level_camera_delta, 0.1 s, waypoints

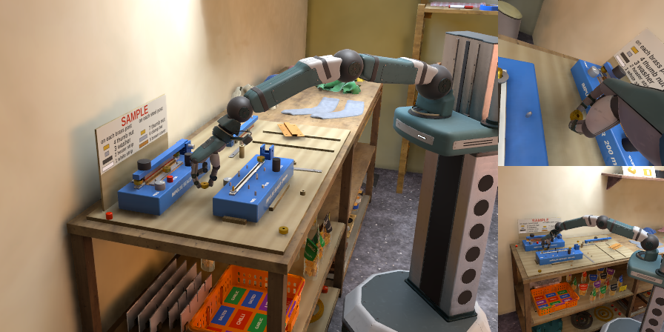R -123 641 1469, 0 100 0, -93 0 -36, 9, tips 15 31 124, 15 65 125, 7 44 63. Base. Camera 701, 0 37 93, 100 -1 0

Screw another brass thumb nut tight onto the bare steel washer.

R525463471500502500491t502512497i502489497m500501499 B500500500
